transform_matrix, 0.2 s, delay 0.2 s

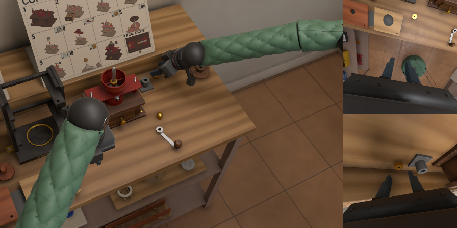R 935 145 828, 49 37 -79, -61 80 0, 44. L 508 508 1062, 0 1 -100, 12 -99 0, 30. Camera -17 624 2065, 49 -30 -82, -36 -93 12
right matrix: -0.627 -0.606 0.490 0.935 -0.480 0.796 0.370 0.145 -0.614 -0.003 -0.789 0.828; gripper: 0.044
left matrix: 0.992 0.125 0.003 0.508 0.125 -0.992 0.005 0.508 0.004 -0.005 -1.000 1.062; gripper: 0.030

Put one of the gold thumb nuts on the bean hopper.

right matrix: -0.627 -0.606 0.490 0.935 -0.479 0.796 0.371 0.146 -0.615 -0.003 -0.789 0.799
left matrix: 0.992 0.125 0.003 0.509 0.125 -0.992 0.005 0.508 0.004 -0.005 -1.000 1.062
